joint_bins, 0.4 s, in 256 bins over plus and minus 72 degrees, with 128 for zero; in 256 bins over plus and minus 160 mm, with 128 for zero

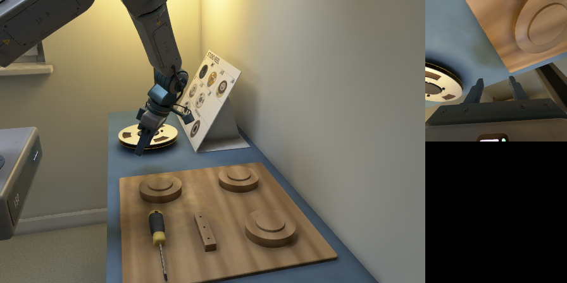R joints 1 53 35 106 -13 45 61, 426 248 891, -38 17 -91, -42 -91 1, 54. Torso joints 600. Base. Camera 379 -727 1320, 23 89 -40, 97 -25 0

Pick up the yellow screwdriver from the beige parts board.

130 136 129 119 100 171 72 126 127 128 128 128
